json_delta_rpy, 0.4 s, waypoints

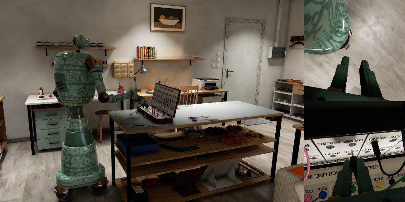R 437 -503 890, 74 -20 -64, 25 97 -1, 10. L 106 259 554, -19 0 -98, -1 100 0, 20. Base. Camera -1311 -1936 1404, 77 60 -20, 62 -79 1

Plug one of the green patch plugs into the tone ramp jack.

{"right": {"position": {"x": 2.4, "y": 1.6, "z": -2.1}, "rotation": {"roll": 0.1, "pitch": 0.0, "yaw": 0.1}, "grip": 0.00}, "left": {"position": {"x": 0.0, "y": 0.2, "z": 0.3}}}
